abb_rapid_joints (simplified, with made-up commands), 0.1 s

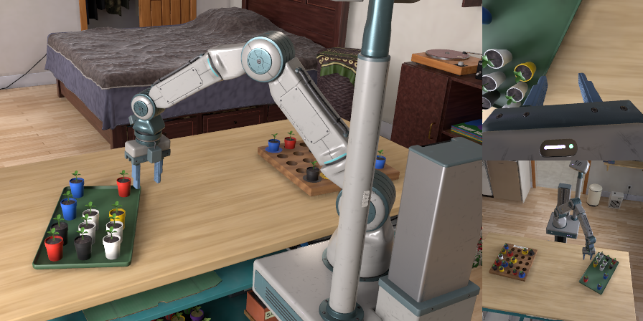R joints -39 35 -2 88 -2 51 28, 528 350 122, 10 2 -99, 19 -98 0, 52. Torso joints 504. Base. Camera -780 771 779, 81 -44 -40, -46 -89 3
MoveAbsJ [-38.8,34.9,-1.5,88.2,-2.3,51.3,27.8], v10, fine, tool0;
g_MoveTo 52.4;
Set_torso [503.9];
Set_base [0.0,0.0,0.0];

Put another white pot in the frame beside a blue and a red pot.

MoveAbsJ [-42.7,39.2,-0.2,80.9,-1.8,56.3,30.9], v400, fine, tool0;
